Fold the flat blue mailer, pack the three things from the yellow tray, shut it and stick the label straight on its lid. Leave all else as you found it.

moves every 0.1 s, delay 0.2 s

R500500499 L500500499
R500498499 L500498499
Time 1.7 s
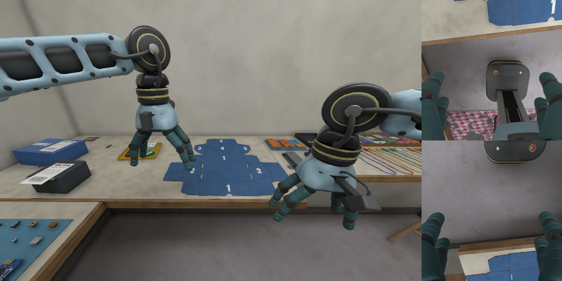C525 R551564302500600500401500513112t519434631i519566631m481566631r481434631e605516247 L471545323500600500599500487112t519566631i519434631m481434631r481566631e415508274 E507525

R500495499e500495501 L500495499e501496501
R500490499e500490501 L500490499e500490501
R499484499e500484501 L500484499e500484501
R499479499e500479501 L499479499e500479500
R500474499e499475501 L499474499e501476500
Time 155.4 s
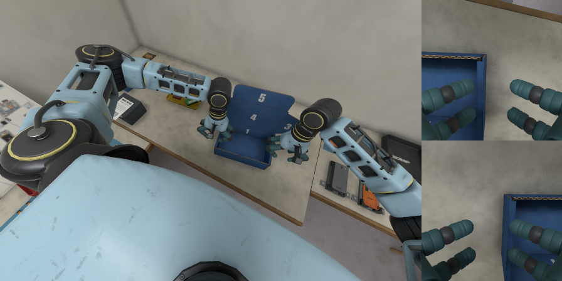C563 R568624297497599489405500531037t519474611i519526611m481527611r481473611e608577237 L502628320496599488405500530037t519526611i519474610m481474611r481526610e430558331 E529563

R525482484 L474492496
R515490491 L485496498
hold
hold
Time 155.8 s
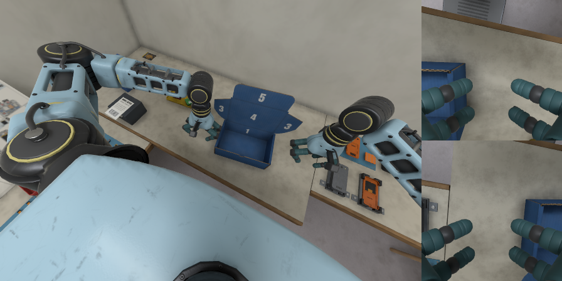C563 R581614290497599489405500531039t519473612i519528612m481528612r481472612e616570227 L490623319496599488405500530039t519527612i519472612m481472612r481527612e417555327 E529563

hold
hold
hold
hold
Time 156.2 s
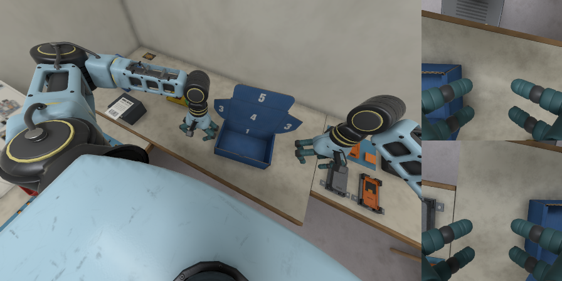C563 R583613288497599488405500531039t519473612i519528612m481528612r481472612e616570226 L488622319496599488405500531039t519527612i519472612m481472612r481527612e415554326 E529563

hold
R500500498
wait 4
Rt500495506i500505506m500505506r500495506
Rt500483515i500517515m500517515r500483515
Rt500470518i500530518m500530518r500470518
Rt500469512i500529514m500529514r500471514
Ri500519506r500481506
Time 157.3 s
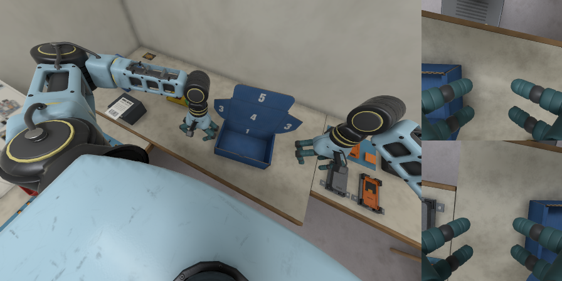C563 R583613288497599488405500531051t519466619i519533618m481533618r481467618e616570226 L488623319496599488405500531039t519527612i519472612m481472612r481527612e416554326 E529563

Rt500491500i500512501m500512501r500488501
Rt500497500
hold
Lt500501501r500501501
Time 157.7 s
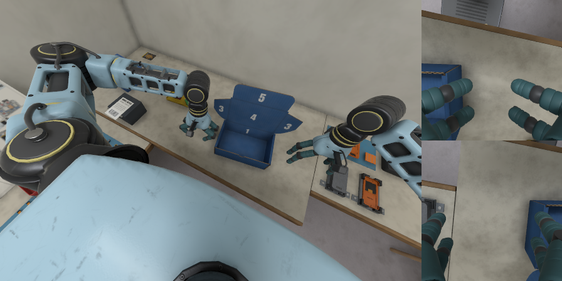C563 R583613288497599488405500531111t519435631i519562632m481562632r481438632e616570226 L488623319496599488405500531039t519527612i519472612m481472612r481527612e416554326 E529563

Rm500501500 Lt500505506i500495506m500495506r500505506
Lt500517515i500483515m500483515r500517515
Lt500529518i500470518m500470518r500530518
L499499498t500531512i500471514m500471514r500529514
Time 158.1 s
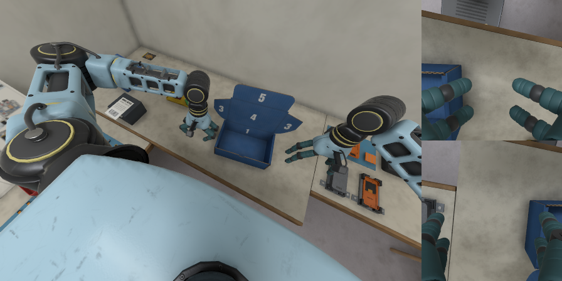C563 R583613288497599488405500531112t519434631i519566631m481566631r481434631e616570226 L488623319496599488405500531045t519531616i519470615m481469615r481530615e416554326 E529563

Li500481506m500482506r500519506
Lt500510500i500488501m500488501r500512501
L500500499t500503500
hold
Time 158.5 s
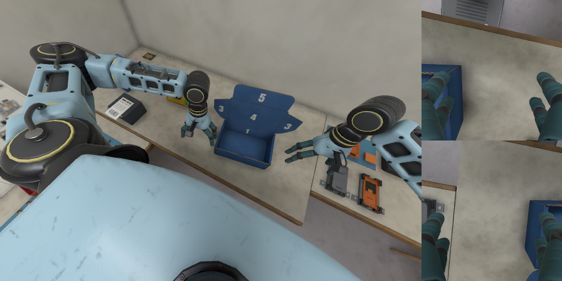C563 R583613288497599488405500531112t519434631i519566631m481566631r481434631e616570226 L488622318496599488405500531109t519564631i519439632m481439632r481561632e415554325 E529563

R500500499
R503500498
R506500496
R509500495
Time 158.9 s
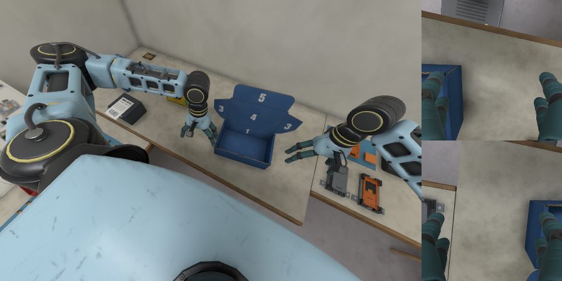C563 R583613288497599488405500531112t519434631i519566631m481566631r481434631e616570226 L488623319496599488405500530112t519566631i519434631m481434631r481566631e415554326 E529563

R509499495
R507499497
hold
hold
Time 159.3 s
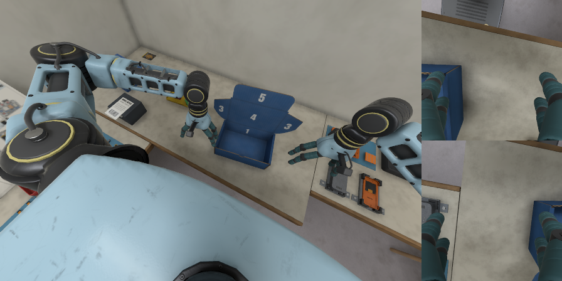C563 R585613287497599488405500531112t519434631i519566631m481566631r481434631e617569224 L488623319496599488405500531112t519566631i519434631m481434631r481566631e415554326 E529563

hold
hold
B502504500
B506516500
B512530500
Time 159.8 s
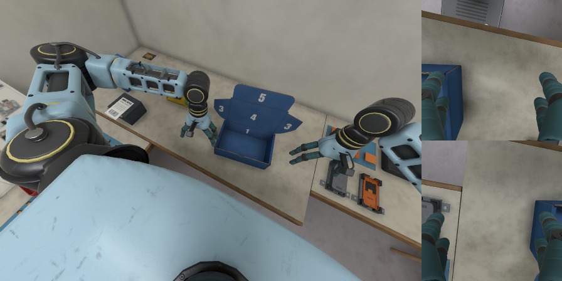C563 R586613287497599488405500531112t519434631i519566631m481566631r481434631e617569223 L488623319496599488405500530112t519566631i519434631m481434631r481566631e415554326 E529563

B517541501
B518545501
B516540501
B511527500
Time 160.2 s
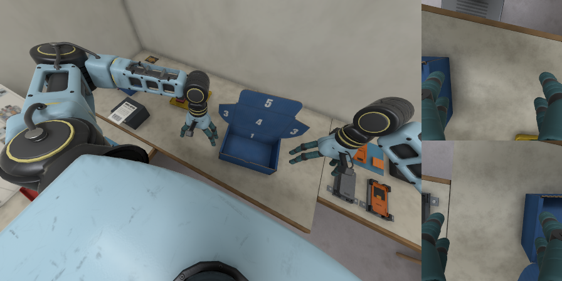C563 R586613288496599489405500531112t519434631i519566631m481566631r481434631e614569228 L488622320495599488405499531112t519566631i519434631m481434631r481566631e412554329 E529563

B504511500
hold
hold
hold
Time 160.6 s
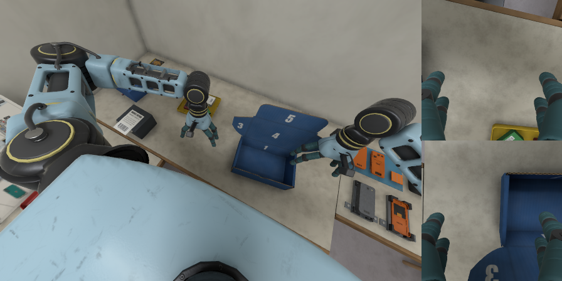C563 R587613286497599488405501531112t519434631i519566631m481566631r481434631e619568220 L489623317496599487405500530112t519566631i519434631m481434631r481566631e418554323 E529563

hold
hold
hold
hold
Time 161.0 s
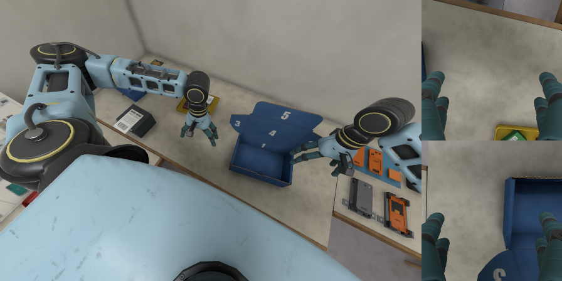C563 R586613287496599489405500531112t519434631i519566631m481566631r481434631e616569224 L488622319496599488405499530112t519566631i519434631m481434631r481566631e415554326 E529563

hold
hold
hold
Rt500501500i500499500m500498500r500501500 L499500501t500499500i500501500m500501500r500499500
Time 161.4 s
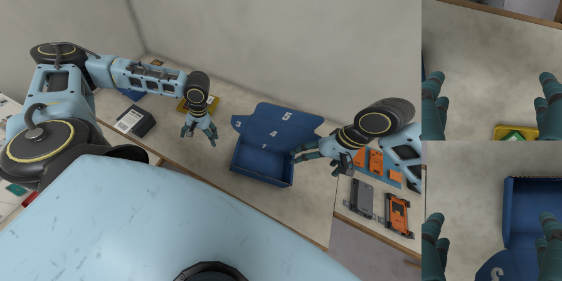C563 R586613287497599488405500531112t519434631i519566631m481566631r481434631e617569223 L488623318496599488405500531112t519566631i519434631m481434631r481566631e415554326 E529563

R502499498t500503501i500495502m500495502r500505502 L500500506t500497501i500504502m500505502r500496502
R506499497t500511503i500483504m500482504r500517504 L501500514501501500500t500493502i500511503m500511503r500489503
R508499496t500509499i500491499m500496499r500509499 L503500525502502499500t500497501i500505501m500504501r500496501
R509500496t500509499i500493498m500493498r500507498 L504500534502502499500t500491502i500515503m500515503r500485503
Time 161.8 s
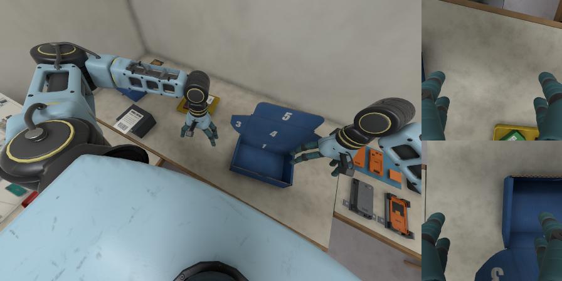C563 R587613287497599488405500531112t519435632i519565632m481565632r481435632e617569223 L488623319496599488405500531112t519565631i519435632m481435632r481565632e416554325 E529563

R509500495t500506498i500496497m500496497r500504497 L504500539502502499500t500499499i500499498m500499498r500501498
R510500495t500502500i500497500m500495500r500504500 L504500541502502499500t500500498i500498497
R510499495t500514501i500479501m500478501r500521501 L504500541503503499500t500501498i500496497m500495497r500504497
R510499495t500509500i500492500m500492500r500508500 L504500541503503499500t500498499i500500498m500500498r500500498
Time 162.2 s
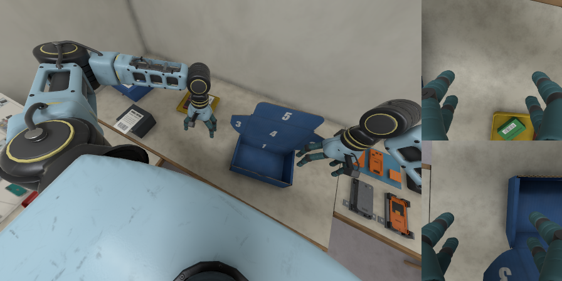C563 R590613286497599489405500531090t519447632i519553632m481554632r481447632e618568221 L490623330496599489405500532095t519557633i519446634m481446634r481554634e417554326 E529563

R509499495t500509499i500492499m500492499r500508499 L504501541503503499500t500496500i500504500m500502499r500498499
R509500496t500502499i500497499m500496499r500504499 L504501542503503499500t500496500i500505500m500503500r500496500
R509500496t500513499i500479497m500479497r500521497 L504501542503502499500t500496500i500505500m500504500r500496500e515498507
R510500496t500509500i500492500m500492500r500508500 L504500542503502499500t500496500i500504500m500504500r500496500
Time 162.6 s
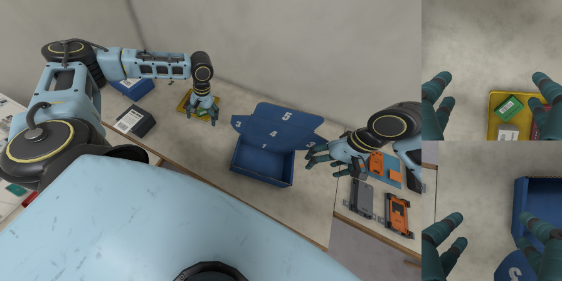C563 R593613285497599489405500531068t519457632i519541632m481542632r481459632e618567218 L491623342497600491406500535098t519557631i519443631m481442631r481557631e420554328 E529563

R510499495t500511500i500495500m500495500r500505500 L505500542503502499500t500496500i500505500m500504500r500496500
R510499495t500509500i500495500m500495500r500505500 L504500541503503499500t500496500i500505500m500504500r500496500
R509499496t500505500i500495500m500495500r500505500 L504500541503503499500t500496500i500505500m500504500r500496500
R508500496t500505500i500495500m500495500r500505500 L504500541503503499500t500496500i500505500m500504500r500496500
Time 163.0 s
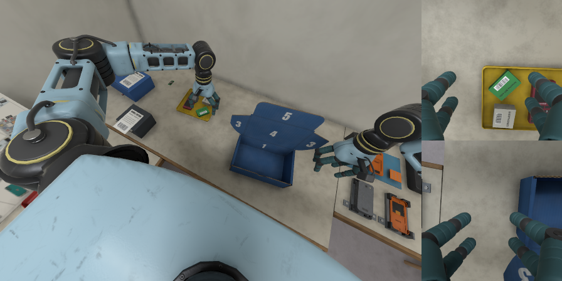C563 R596613283497599488405500531046t519468631i519530631m481531631r481470631e619566216 L493623359498600494408500538087t519552631i519449631m481447631r481553631e426554330 E529563

R505500497t500504499i500495499m500495499r500505499 L504500541503503499500t500496500i500505500m500504500r500496500
Rt500510497i500487496m500487496r500513496 L504501541504502499500t500496500i500505500m500504500r500496500
Rt500501500i500499500m500499500r500501500 L504506539504502499500t500496500i500504500m500504500r500495500
R500499499t500503500i500494499m500494499r500506499 L504511534503502499500t500496500m500504500r500495500
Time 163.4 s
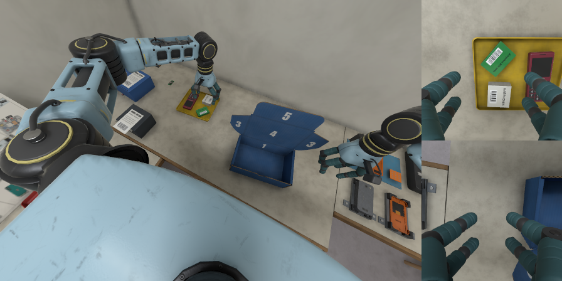C563 R599613282497599488405500531035t519475631i519526631m481526631r481475631e619565214 L494624372499600496409500541078t519548631i519454631m481451631r481549631e433555333 E529563

Rt500497502i500504502m500504502r500495502 L502516523t500497500m500504500r500495500
Rt500498501 L501517511t500498500m500504500
L500513503t500495500i500508500m500507500r500493500
Lt500499500i500501500m500502500r500499500
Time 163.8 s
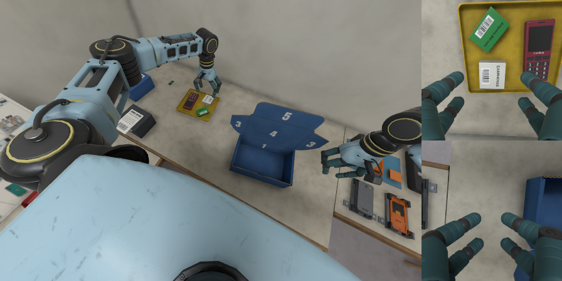C563 R600613282497599488405500531024t519479631i519519630m481519630r481481630e619565214 L496627386500600499410501544068t519542631i519458631m481456631r481543631e441557334 E529563

Li500499500
hold
hold
hold
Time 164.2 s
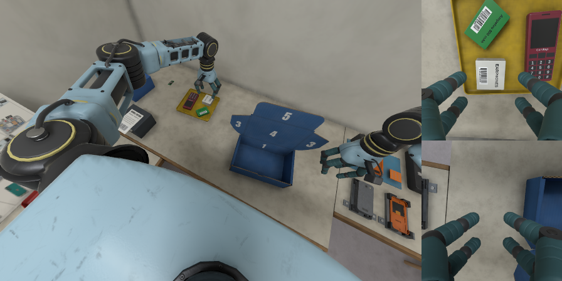C563 R600613282497599488405500531029t519477631i519522631m481523631r481477631e619565214 L496630387500600499410500544062t519540631i519462631m481460631r481539631e443559334 E529563

L499506499
L500513498t500499500i500501500m500501500r500499500
L500521498e508506499
L500525499
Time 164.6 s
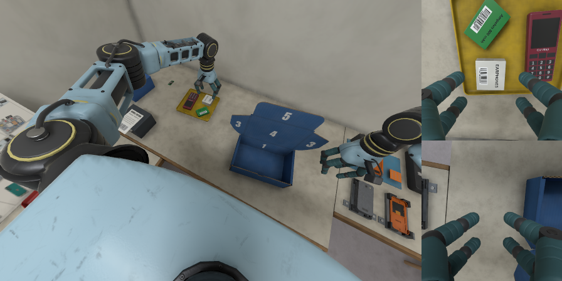C563 R600613282497599488405500531029t519477631i519522631m481523631r481477631e619565214 L496631387500600500410500544066t519541631i519459631m481459631r481541631e443559334 E529563

L500524499501501500500
L500520499
L500517499
L499513499
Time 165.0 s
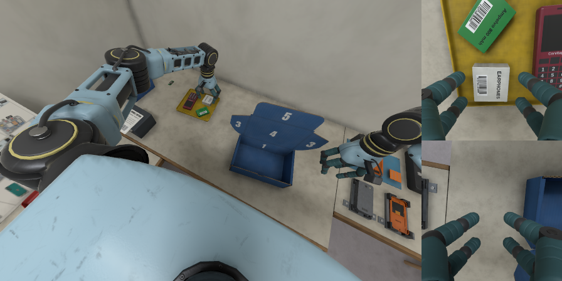C563 R600613282497599488405500531029t519477631i519522631m481523631r481477631e619565214 L496640387500600500410500544064t519540631i519460631m481460631r481540631e445562333 E529563

L499509499
hold
hold
Lt500495500i500505500m500505500r500495500
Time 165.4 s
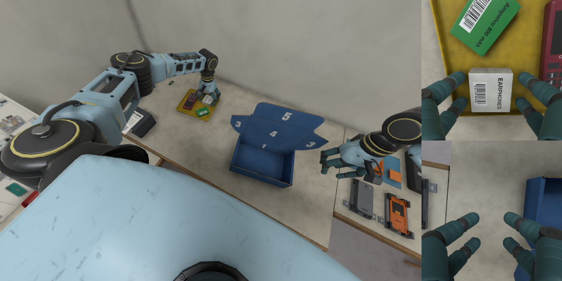C563 R600613282497599488405500531029t519477631i519522631m481523631r481477631e619565214 L496644387500600500411500545064t519540631i519460631m481460631r481540631e447564333 E529563

hold
Lt500495500i500505500m500505500r500495500
Lt500495500i500505500m500505500r500495500
Lt500495500i500505500m500505500r500495500
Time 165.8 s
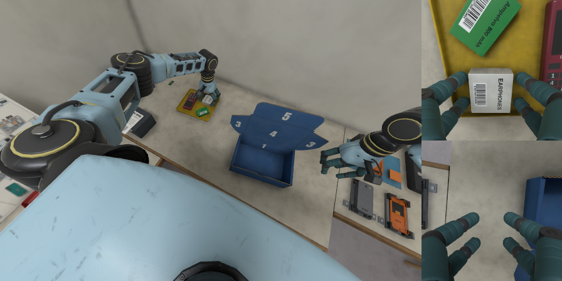C563 R600613282497599488405500531029t519477631i519522631m481523631r481477631e619565214 L496644387500600500411500545056t519536631i519463631m481463631r481536631e447564333 E529563

Lt500495500i500505500m500505500r500495500
Lt500495500i500505500m500505500r500495500
Lt500500499i500500499m500501500r500495500
Lt500496499i500506499m500506499r500494499
Lt500492498i500513497m500513497r500488497
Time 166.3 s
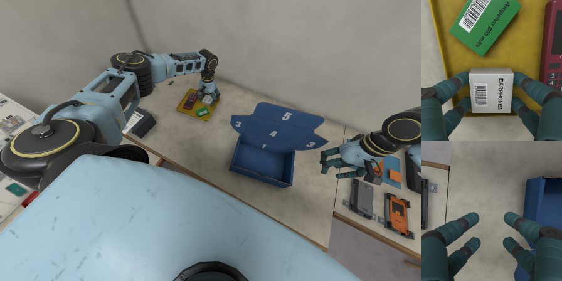C563 R600613282497599488405500531029t519477631i519522631m481523631r481477631e619565214 L496644387500600500411500545047t519531632i519468631m481468631r481531631e447564333 E529563

Lt500488498i500519496m500519496r500483496
Lm500518496
Lr500484496
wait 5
L500498498
hold
hold
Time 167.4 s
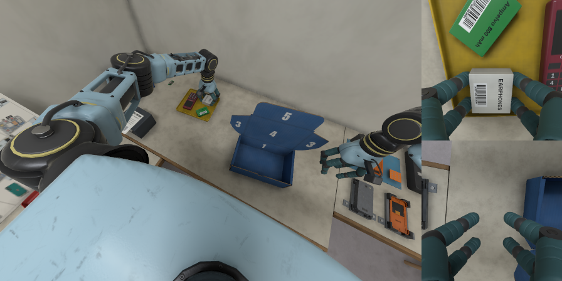C563 R600613282497599488405500531029t519477631i519522631m481523631r481477631e619565214 L496644387500600500411500545044t519529631i519469631m481469631r481530631e447564333 E529563

L499499499
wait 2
L499492499
L499482498
L498469495500499500500
L496460488
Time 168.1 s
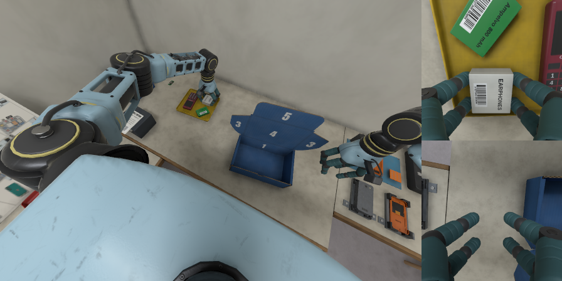C563 R600613282497599488405500531029t519477631i519522631m481523631r481477631e619565214 L496644387500600500411500545044t519529631i519469631m481469631r481530631e447564333 E529563

L490460472500499500500
L484466455500498500500e452481493
L478474442499497500500e447484488
L477480435499497500500e451488485
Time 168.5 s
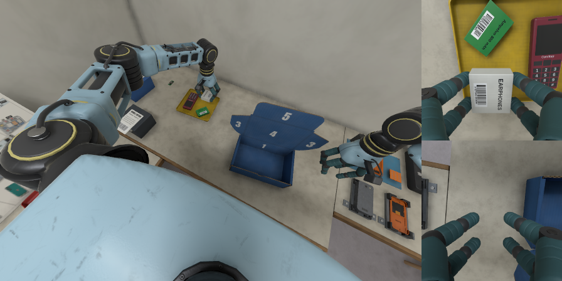C563 R600613282497599488405500531029t519477631i519522631m481523631r481477631e619565214 L496634384500600501410500544044t519529631i519469631m481469631r481530631e439559333 E529563

L478485431499497500500e454490482
L482487429499497500500
L491489428498496500500
L501490428498496500500
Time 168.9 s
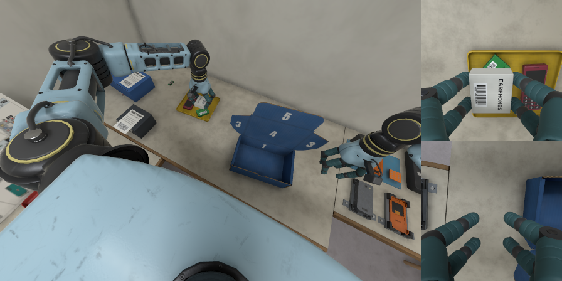C563 R600613282497599488405500531029t519477631i519522631m481523631r481477631e619565214 L489625366500600502409499541044t519529631i519469631m481469631r481530631e421554328 E529563

L513493429
L523496431499497501500
L533498434
L540499438499497500500e543508520
